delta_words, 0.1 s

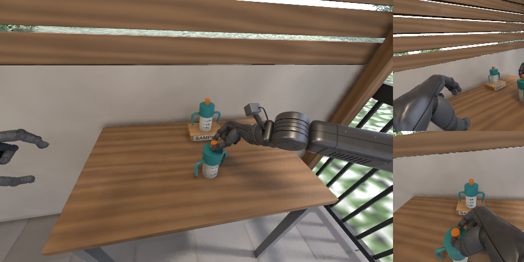R 77 340 369, -65 76 -3, -5 -1 100, 5, tips 17 33 124, 15 61 125, 7 45 63, -10 43 56, -22 41 51. L -347 274 223, 56 70 44, 1 52 -85, 60, tips 15 -10 124, 24 -84 125, 7 -84 125, -10 -40 66, -21 -39 59. Camera 489, 3 61 79, 100 -5 0

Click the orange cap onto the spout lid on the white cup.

R right 1 down 12 near 1 tipnear 1 close 5t501528488i506471487m500500499r500500500l501500500 L right 0 tipaway 0 close 1t501501500i500500500m500500500r500500500l500500500
